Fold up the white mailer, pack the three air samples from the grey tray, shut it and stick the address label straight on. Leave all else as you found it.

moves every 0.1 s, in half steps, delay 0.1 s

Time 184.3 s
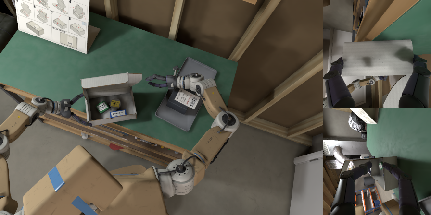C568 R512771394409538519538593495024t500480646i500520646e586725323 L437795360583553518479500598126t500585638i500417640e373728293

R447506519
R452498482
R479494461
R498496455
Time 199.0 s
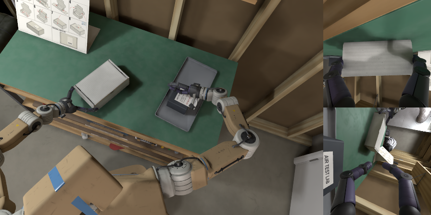C568 R538764383410529531468406495024t500479646i500520646e602720303 L431795376558554561428500569126t500585639i500416639e365734287

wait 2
R527496508486520512500 L499496496t500485507i500526509
R552494519475534521500 Lt500495503i500509504
R539494511484524516500 Lt500501499i500499499
R512496502495510507500 L498492498500498500500t500502498i500497498
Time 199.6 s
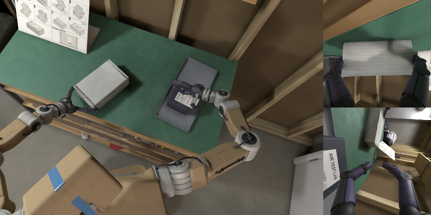C568 R544764386412526540475403507024t500479646i500520646e603719301 L431795375558554561428500569126t500586638i500416639e365734287

R500498498 L496470498493498505500t500504496i500495497
L494442499486498512500t500514489i500484491
L498420502484498516500i500482489
L496410503484500518500i500489493
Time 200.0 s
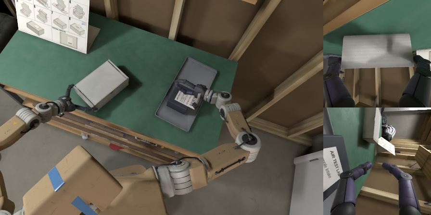C568 R545764387413524543479403511024t500479646i500520646e604719300 L430789375555559559427500568126t500593633i500408635e364728288

L471416506484500514500i500498498
L437430506487500510500e499428506
L415446505491500507500
L405456504495500505500
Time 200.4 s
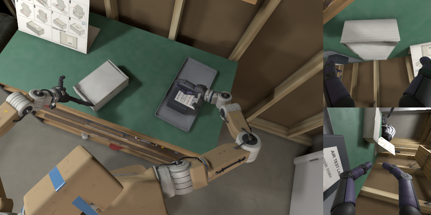C568 R546764387413524543479403510024t500479646i500520646e604719301 L424773377549570553427500568126t500600627i500398629e364712291

L405464504496500503500
L406462506496502503500
L417466503498500504500
L429470503498500504500i500499499
